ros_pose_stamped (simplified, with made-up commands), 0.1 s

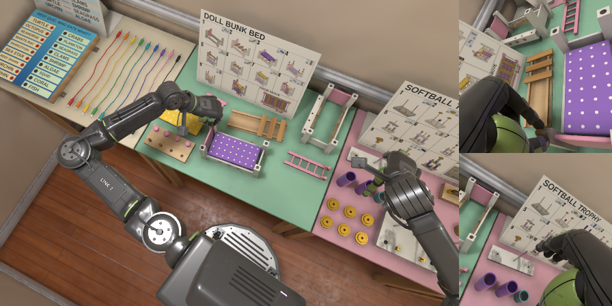R 477 -128 1090, 0 0 -100, 100 0 0, 96, tips 15 -12 123, 21 106 124, 4 106 125, -13 107 122, -28 104 102. L 404 363 890, 1 0 -100, -72 70 0, 1, tips 15 -34 124, 16 -55 126, 6 -45 63, -10 -42 56, -22 -42 51. Base. Camera 108 64 1829, 24 19 -95, 59 -80 -1
right_pose: {position: {x: 0.4772, y: -0.1284, z: 1.0901}, orientation: {x: -0.707, y: -0.707, z: 0.001, w: 0.000}}
right_gripper: {position: 0.0960}
right_thumb: {thumb_x: 0.0150, thumb_y: -0.0120, thumb_z: 0.1231}
right_index: {index_x: 0.0211, index_y: 0.1056, index_z: 0.1242}
right_middle: {middle_x: 0.0040, middle_y: 0.1063, middle_z: 0.1253}
right_ring: {ring_x: -0.0125, ring_y: 0.1067, ring_z: 0.1216}
right_little: {little_x: -0.0281, little_y: 0.1044, little_z: 0.1022}
left_pose: {position: {x: 0.4040, y: 0.3633, z: 0.8898}, orientation: {x: -0.389, y: 0.921, z: 0.000, w: 0.003}}
left_gripper: {position: 0.0006}
left_thumb: {thumb_x: 0.0151, thumb_y: -0.0343, thumb_z: 0.1239}
left_index: {index_x: 0.0161, index_y: -0.0551, index_z: 0.1260}
left_middle: {middle_x: 0.0064, middle_y: -0.0447, middle_z: 0.0632}
left_ring: {ring_x: -0.0100, ring_y: -0.0423, ring_z: 0.0562}
left_little: {little_x: -0.0219, little_y: -0.0420, little_z: 0.0512}
base: {forward: 0.0000, left: 0.0000, turn_left: 0.000}

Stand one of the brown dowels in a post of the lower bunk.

right_pose: {position: {x: 0.4771, y: -0.1284, z: 1.0901}, orientation: {x: -0.707, y: -0.707, z: 0.001, w: 0.000}}
left_pose: {position: {x: 0.4040, y: 0.3633, z: 0.8899}, orientation: {x: -0.389, y: 0.921, z: 0.000, w: 0.003}}
left_gripper: {position: 0.0051}
left_thumb: {thumb_x: 0.0151, thumb_y: -0.0302, thumb_z: 0.1240}
left_index: {index_x: 0.0156, index_y: -0.0590, index_z: 0.1259}
left_middle: {middle_x: 0.0064, middle_y: -0.0446, middle_z: 0.0633}
left_ring: {ring_x: -0.0101, ring_y: -0.0425, ring_z: 0.0558}
left_little: {little_x: -0.0216, little_y: -0.0421, little_z: 0.0513}
base: {forward: -0.0002, left: 0.0001, turn_left: 0.000}
